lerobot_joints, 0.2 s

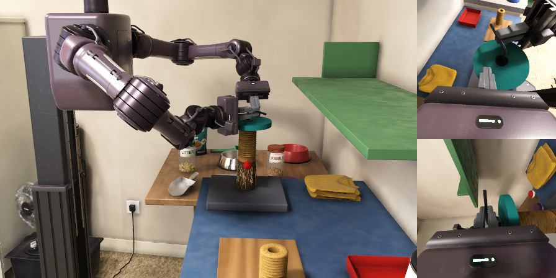R joints 66 45 -112 119 50 -28 141, 521 7 299, 83 56 1, 1 1 -100, 6. L joints 71 57 -70 100 -55 20 56, 534 100 277, 15 -75 -65, -98 -18 -2, 0. Torso joints 847. Base. Camera 468 -1263 556, -7 96 -26, 100 7 0
{"right_j1.pos": 66.0, "right_j2.pos": 45.1, "right_j3.pos": -112.5, "right_j4.pos": 119.1, "right_j5.pos": 49.9, "right_j6.pos": -27.9, "right_j7.pos": 141.2, "right_grip.pos": 5, "left_j1.pos": 71.4, "left_j2.pos": 56.6, "left_j3.pos": -70.4, "left_j4.pos": 99.5, "left_j5.pos": -55.2, "left_j6.pos": 20.3, "left_j7.pos": 55.9, "left_grip.pos": 0, "t1.pos": 846.7, "forward.pos": 0.0, "left.pos": 0.0, "turn_left.pos": 0.0}

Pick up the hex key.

{"right_j1.pos": 69.8, "right_j2.pos": 48.3, "right_j3.pos": -112.6, "right_j4.pos": 117.1, "right_j5.pos": 40.5, "right_j6.pos": -19.3, "right_j7.pos": 149.3, "right_grip.pos": 0, "left_j1.pos": 71.3, "left_j2.pos": 55.9, "left_j3.pos": -71.2, "left_j4.pos": 98.9, "left_j5.pos": -55.8, "left_j6.pos": 19.5, "left_j7.pos": 55.7, "left_grip.pos": 0, "t1.pos": 845.8, "forward.pos": 0.0, "left.pos": 0.0, "turn_left.pos": 0.0}
